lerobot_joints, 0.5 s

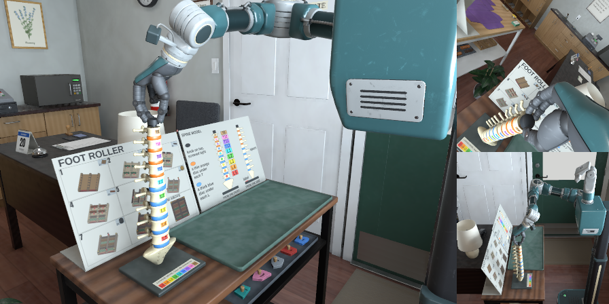R joints 103 11 -98 103 64 -77 85, 510 140 401, 0 0 -100, 98 21 0, 18, tips 14 28 123, 23 63 125, 5 60 125, -10 42 56, -22 42 51. Torso joints 825. Base. Camera -90 606 522, 61 -75 -27, -78 -63 -1
{"j1.pos": 102.6, "j2.pos": 11.2, "j3.pos": -97.7, "j4.pos": 103.0, "j5.pos": 63.7, "j6.pos": -76.5, "j7.pos": 85.1, "grip.pos": 19, "thumb_x.pos": 13.8, "thumb_y.pos": 28.0, "thumb_z.pos": 123.4, "index_x.pos": 23.0, "index_y.pos": 62.6, "index_z.pos": 124.8, "middle_x.pos": 4.9, "middle_y.pos": 59.6, "middle_z.pos": 124.6, "ring_x.pos": -10.2, "ring_y.pos": 42.0, "ring_z.pos": 56.3, "little_x.pos": -21.6, "little_y.pos": 41.9, "little_z.pos": 51.3, "t1.pos": 825.0, "forward.pos": 0.0, "left.pos": 0.0, "turn_left.pos": 0.0}

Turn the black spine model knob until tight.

{"j1.pos": 103.4, "j2.pos": 2.3, "j3.pos": -98.5, "j4.pos": 96.7, "j5.pos": 67.3, "j6.pos": -92.4, "j7.pos": 108.6, "grip.pos": 3, "thumb_x.pos": 17.9, "thumb_y.pos": 52.4, "thumb_z.pos": 115.0, "index_x.pos": 21.7, "index_y.pos": 48.9, "index_z.pos": 119.9, "middle_x.pos": 5.5, "middle_y.pos": 48.4, "middle_z.pos": 119.4, "ring_x.pos": -10.4, "ring_y.pos": 42.2, "ring_z.pos": 56.1, "little_x.pos": -21.1, "little_y.pos": 41.4, "little_z.pos": 51.5, "t1.pos": 824.1, "forward.pos": 0.1, "left.pos": 0.0, "turn_left.pos": 0.0}
